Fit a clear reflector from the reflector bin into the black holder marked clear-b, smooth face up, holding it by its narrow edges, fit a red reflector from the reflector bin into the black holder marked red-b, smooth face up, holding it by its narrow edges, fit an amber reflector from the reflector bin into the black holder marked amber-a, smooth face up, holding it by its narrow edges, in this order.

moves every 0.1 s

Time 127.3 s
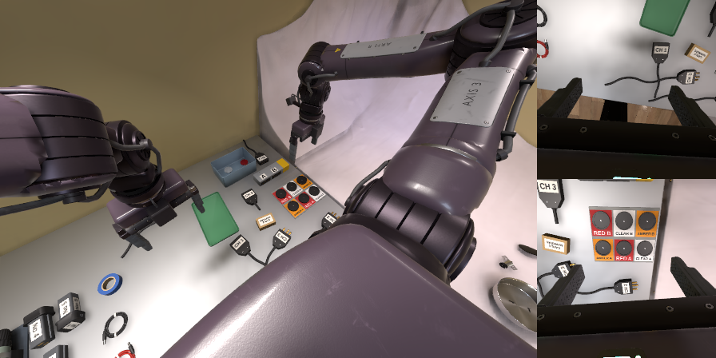C550 R533617379500600500573500569110e581522327 L452595296500600500573500569110e437485227

R500499498 L500499498
B500499503
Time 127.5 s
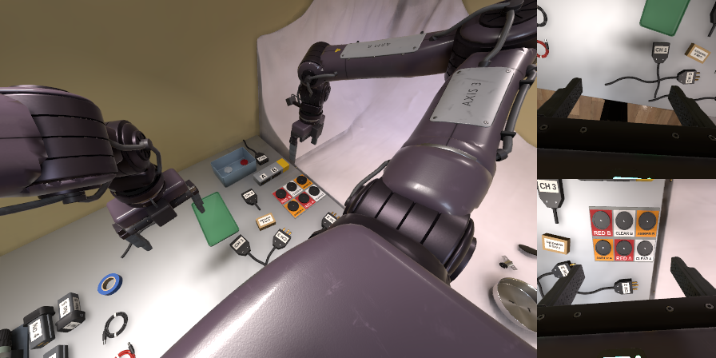C550 R533617379500600500573500569110e581522328 L452595296500600500573500569110e437485227

B499498511
B498496521
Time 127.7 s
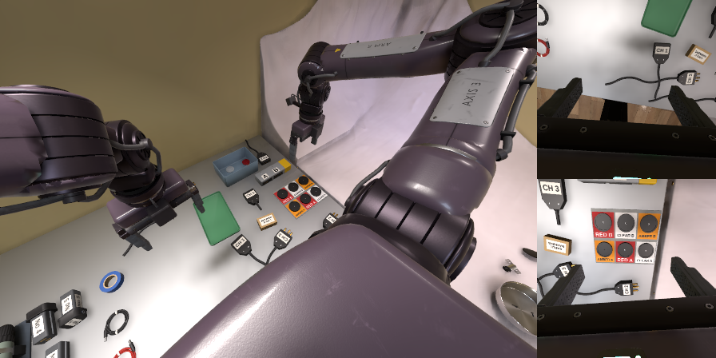C550 R533617379500600500573500569110e582522327 L452595296500600500573500569110e437485227

B497493532
B496490542
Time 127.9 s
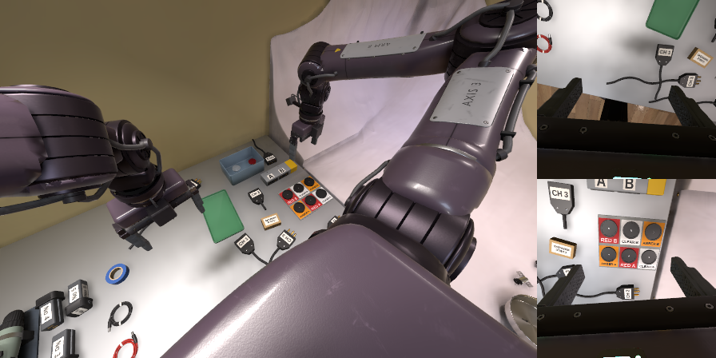C550 R533617379500600500573500569110e583522326 L452595296500600500573500569110e437485228

B495489551
B494487558
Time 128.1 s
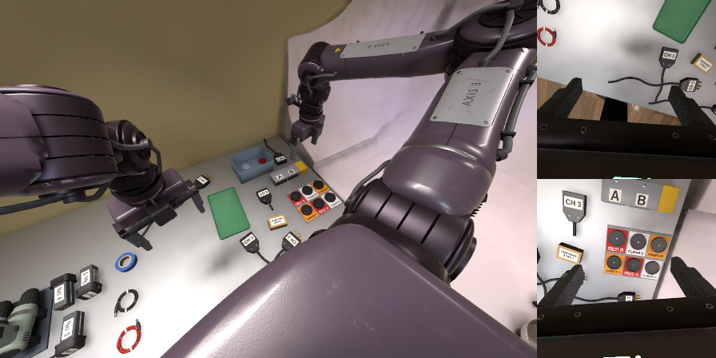C550 R533617379500600500573500569110e583522326 L452595296500600500573500569110e436485228

B494486565
B493485571
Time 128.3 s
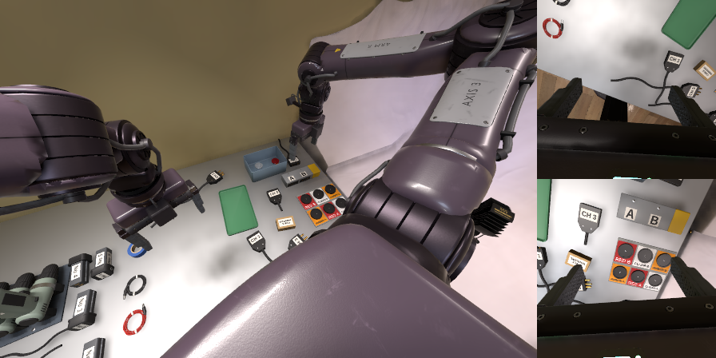C550 R533617379500600500573500569110e583522325 L452595296500600500573500569110e436485229

B493484575
B493483577
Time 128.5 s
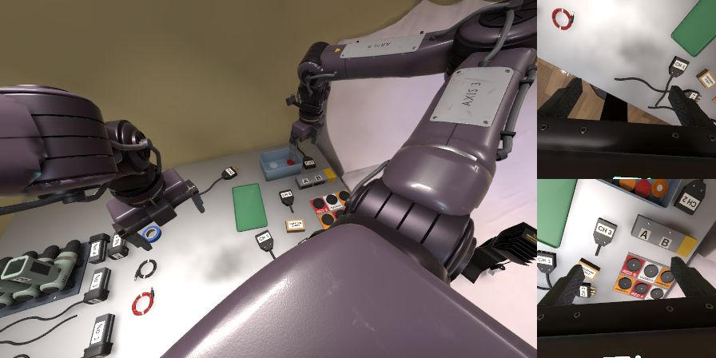C550 R533617379500600500573500569110e583522325 L452595296500600500573500569110e436485229

B493483577
B493483577
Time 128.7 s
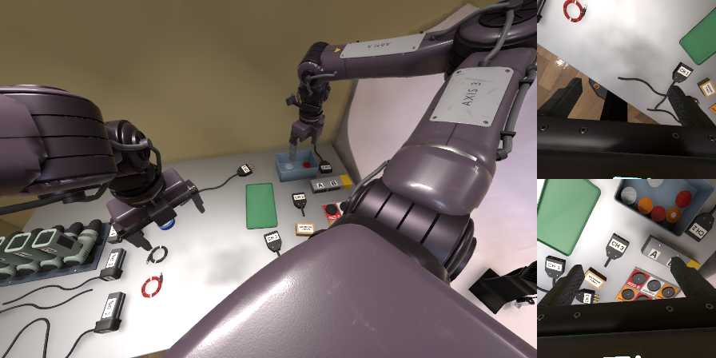C550 R533617379500600500573500569110e583522325 L452595296500600500573500569110e436485229

B493483575
B494484571
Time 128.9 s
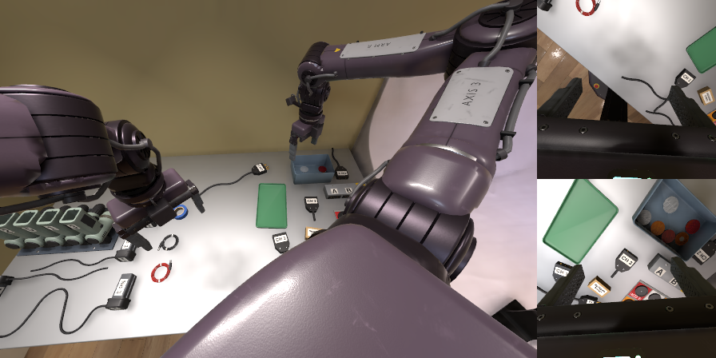C550 R533617379500600500573500569110e583522325 L452595296500600500573500569110e436485228

B494485566
B494487560
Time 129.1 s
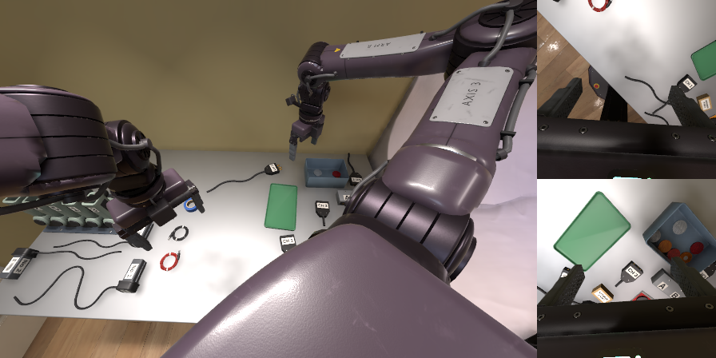C550 R533617379500600500573500569110e583522326 L452595296500600500573500569110e436485228

B495489553
B496491544
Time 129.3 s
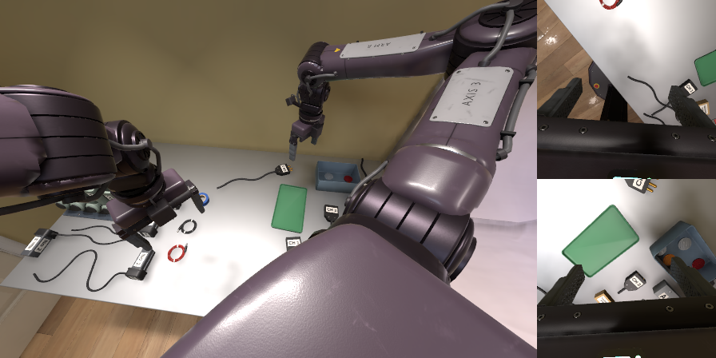C550 R533617379500600500573500569110e582522326 L452595296500600500573500569110e436485228

B497492535
L500500499 B497494525
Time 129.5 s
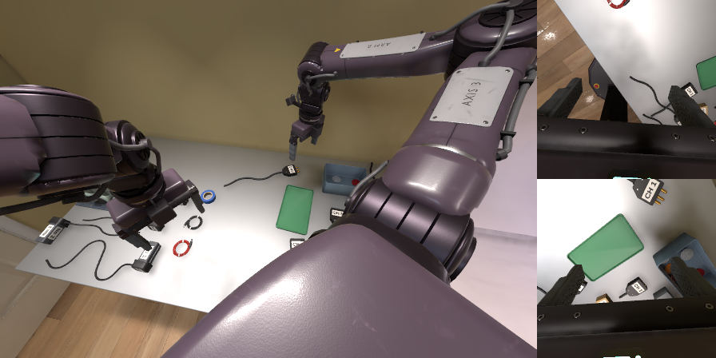C550 R533617379500600500573500569110e582522327 L452595296500600500573500569110e437485227

B498497514
hold
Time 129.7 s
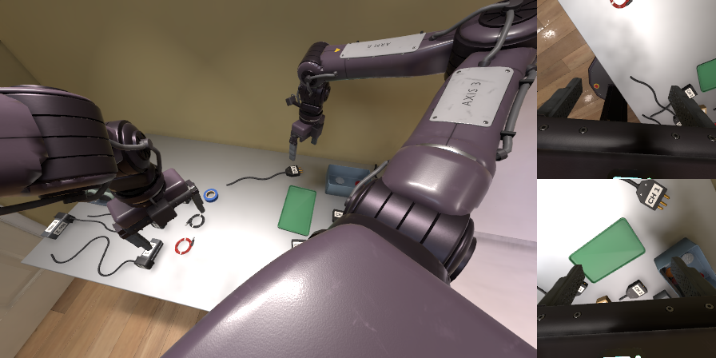C550 R533617379500600500573500569110e581522327 L452595296500600500573500569110e437485227

hold
hold
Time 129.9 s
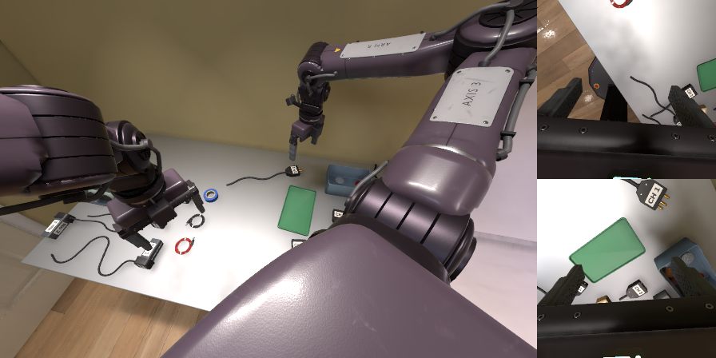C550 R533617379500600500573500569110e581522328 L452595296500600500573500569110e437485227

hold
hold
hold
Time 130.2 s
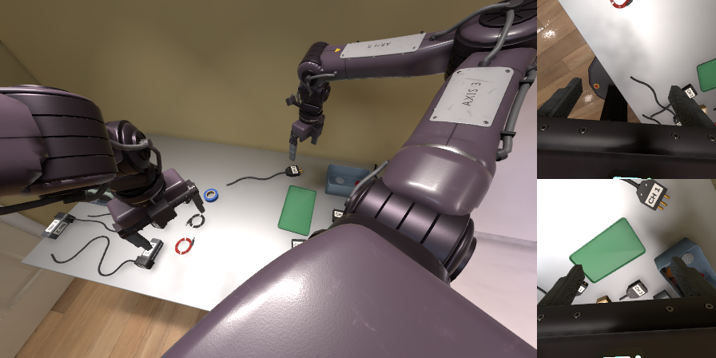C550 R533617379500600500573500569110e581522328 L452595296500600500573500569110e437485227

R509503498500504500500
R520508498500509500500
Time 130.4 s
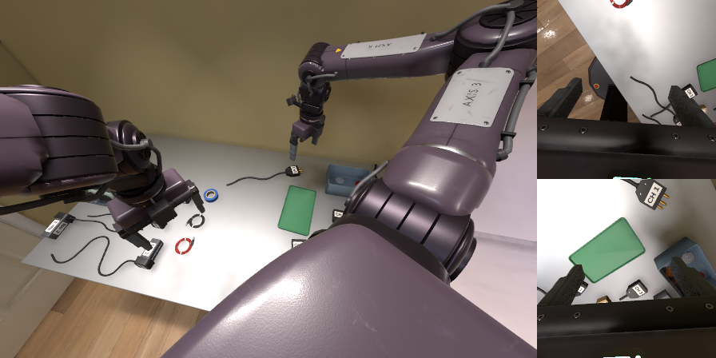C550 R534618379500600500574500567110e582523327 L452595296500600500573500569110e437485227

R535515499501516500500
R547520499501522500500e518506486
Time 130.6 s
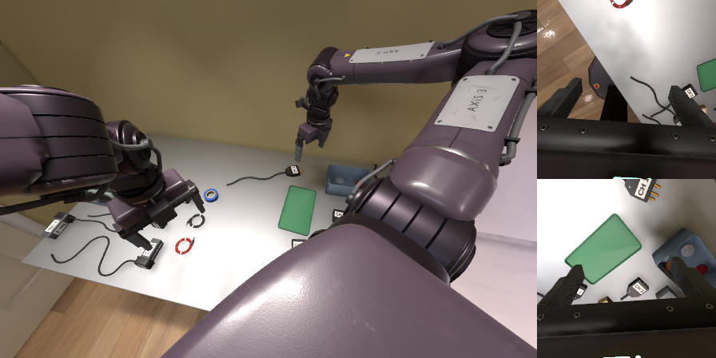C550 R542621379500600500582500558110e587526325 L452595296500600500573500569110e437485227

R553524498500525500500e513497486
R555524497500526500500
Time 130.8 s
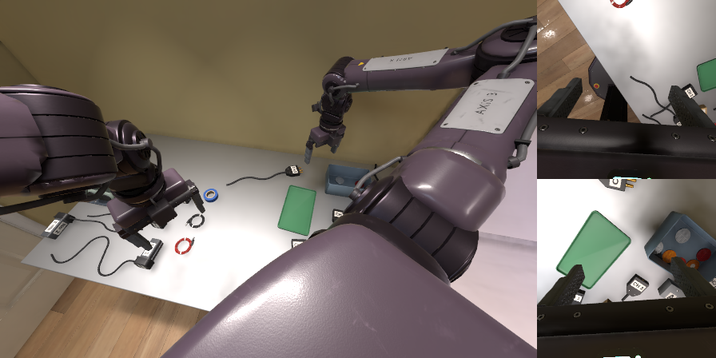C550 R553627379500600500591500541110e589525321 L452595296500600500573500569110e437485227

R555525498500526500500
R555525499500526500500
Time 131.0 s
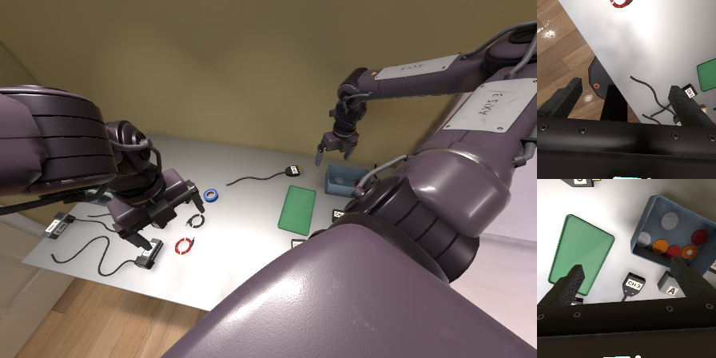C550 R565633379499600500598501522110e591525319 L451595296500600500573500569110e437485227

R554524499500525499500
R551522498501523499500
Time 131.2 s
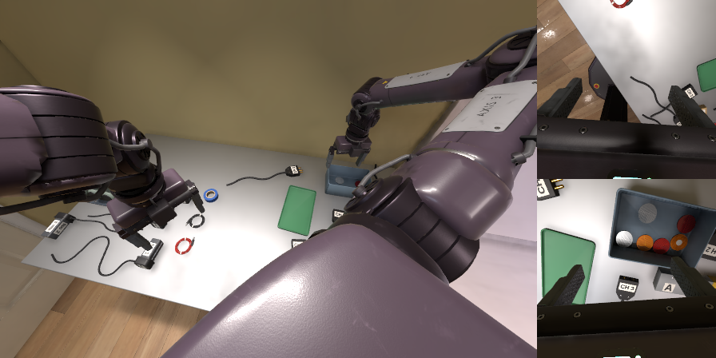C550 R577638379500600499600500502110e593526318 L451595296500600500573500569110e437485227

R538517498501518500500
R525510498501512500500
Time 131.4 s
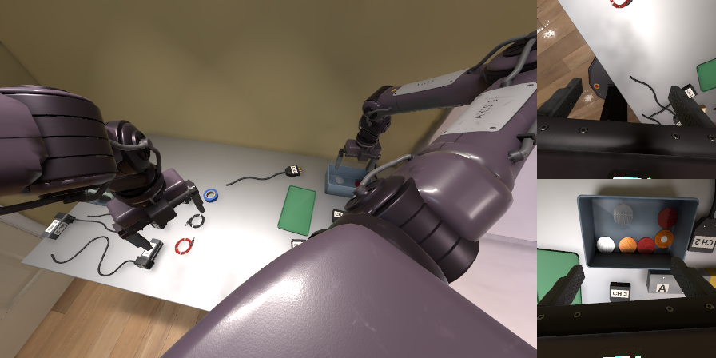C550 R586643379499600500599501488110e593527317 L451595296500600500573500569110e436485227

R511504498
R502500499500501500500
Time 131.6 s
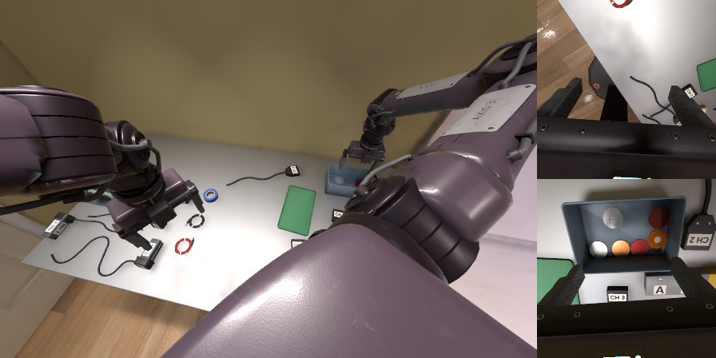C550 R589644379499600501599501483110e593527317 L451595296500600500573500569110e436485227

hold
hold
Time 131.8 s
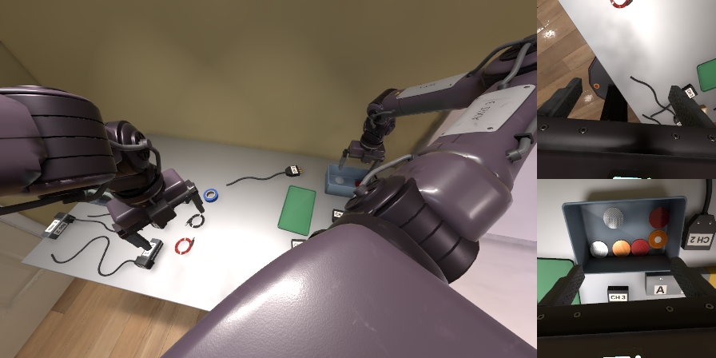C550 R589644379499600500599501483110e594528318 L451595296500600500573500569110e437485227

hold
hold
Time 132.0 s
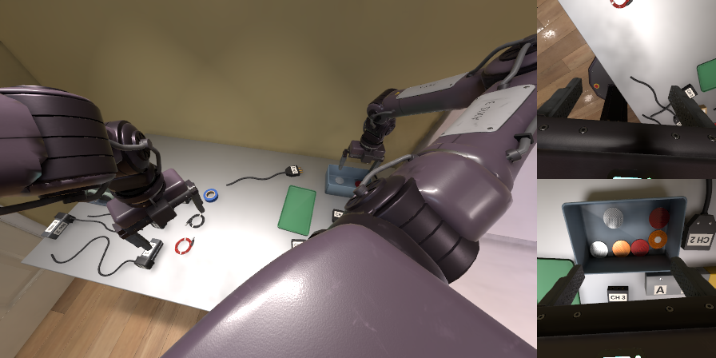C550 R589644379499600500599501483110e594528318 L451595296500600500573500569110e437485227

R500498497
hold
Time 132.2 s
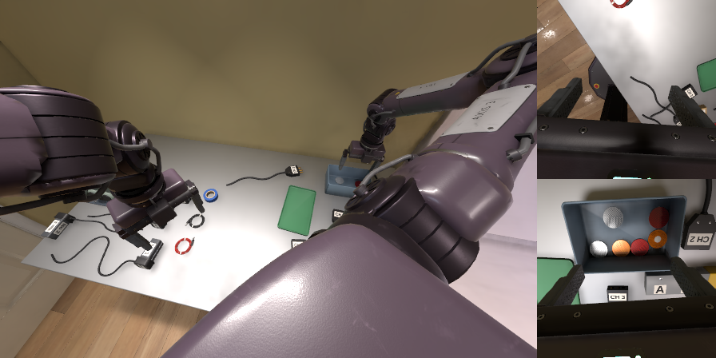C550 R589644378499600500599501483110e594527317 L451595296500600500573500569110e437485227

hold
hold
R499502503500500500460
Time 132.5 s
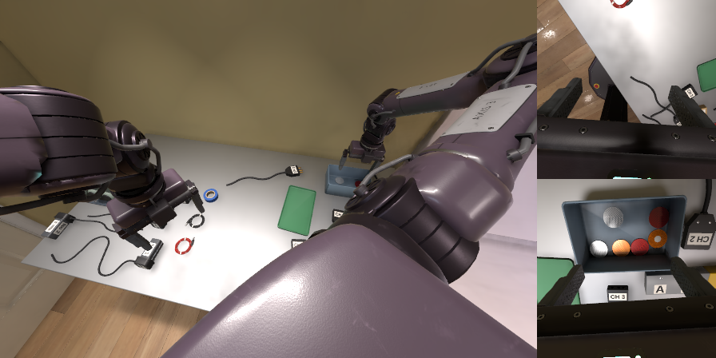C550 R589644378499600500599501483110e594527317 L451595296500600500573500569110e437485227

R497507510500500500460
R493513520500500499460
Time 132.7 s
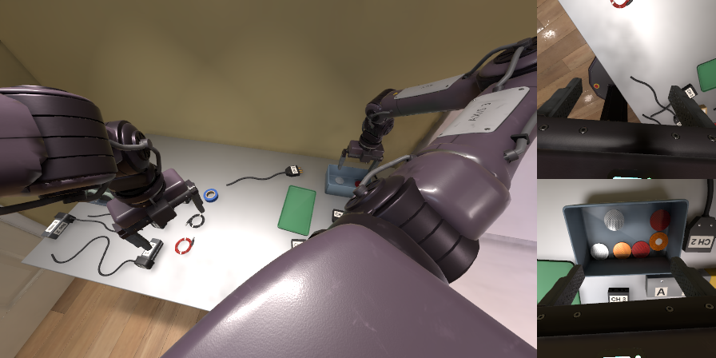C550 R588645381499600500599501483109e593530320 L451595296500600500573500569110e437485227

R492517526
R493515521501500500460
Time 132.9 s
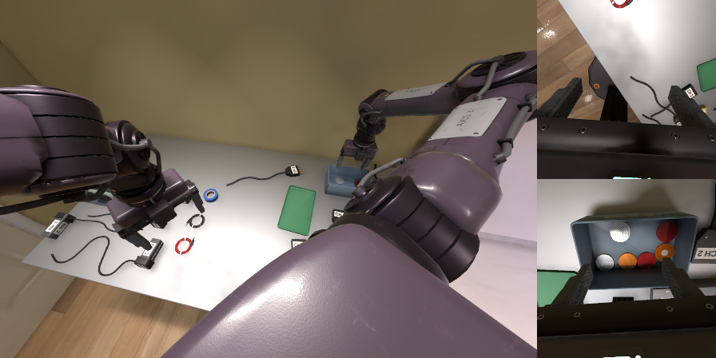C550 R587648385500600500599500483087e592538324 L451595296500600500573500569110e437485227

R496509513501500500469
R498503505
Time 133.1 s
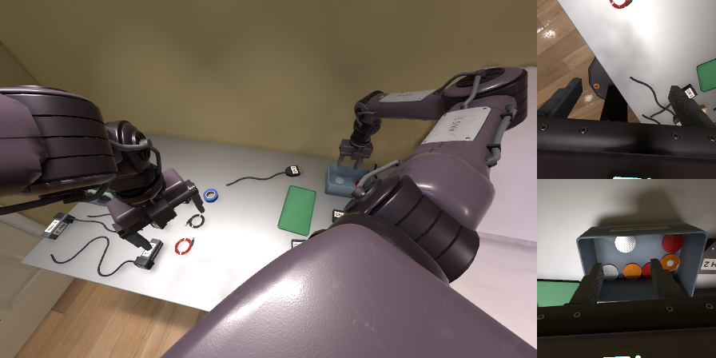C550 R586652390500600500599500483051e591543325 L451595296500600500573500569110e437485226

hold
R500498498
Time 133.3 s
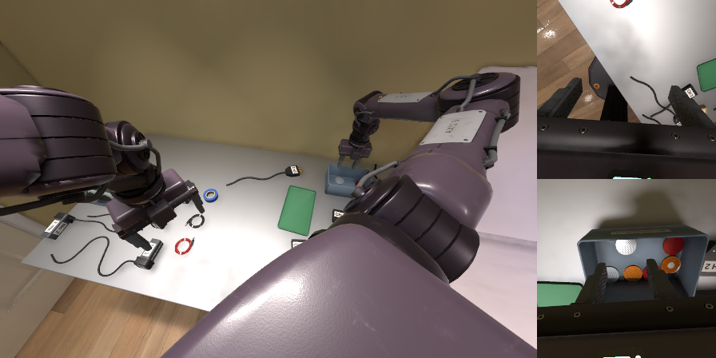C550 R586652391500600500599500483049e591544325 L451595296500600500573500569110e437485227

hold
R499501499
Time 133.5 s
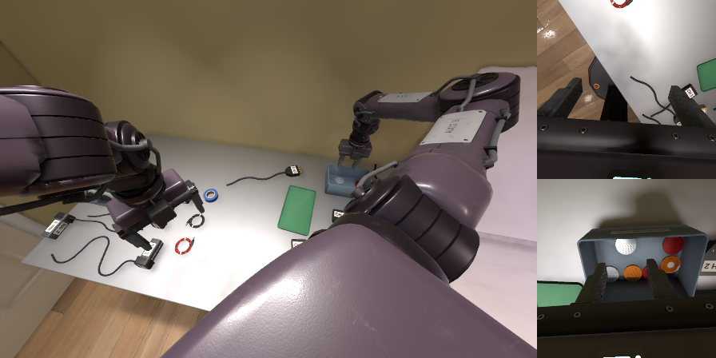C550 R586652391500600500599500483049e591544326 L451595296500600500573500569110e437485227

R499515498500501500500
R499529496
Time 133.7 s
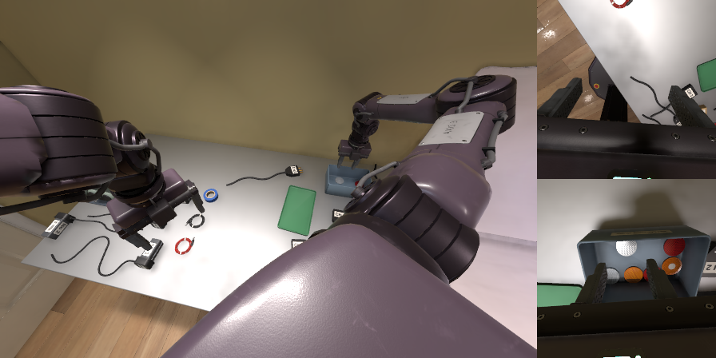C550 R585655391500600500598500482049e591546326 L451595296500600500573500569110e437485227

R500534496
R501532498
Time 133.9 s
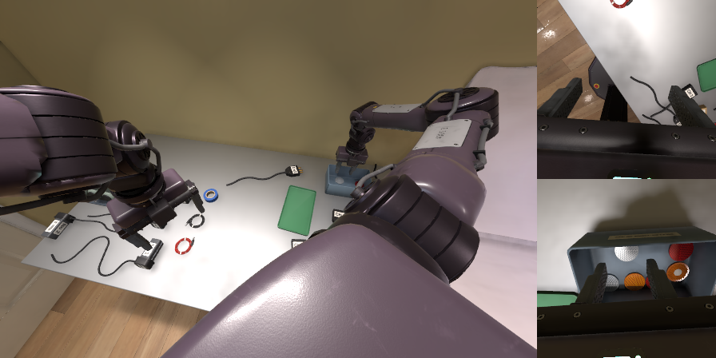C550 R585663390500600500598500482049e590552327 L451595296500600500573500569110e437485227

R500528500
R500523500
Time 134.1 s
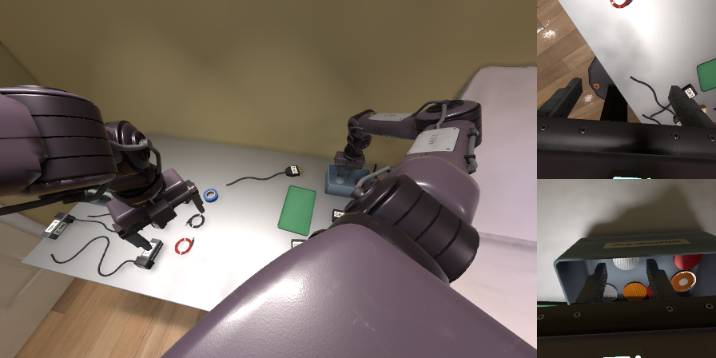C550 R585670391500600500598500482049e588558328 L451595296500600500573500569110e437485227

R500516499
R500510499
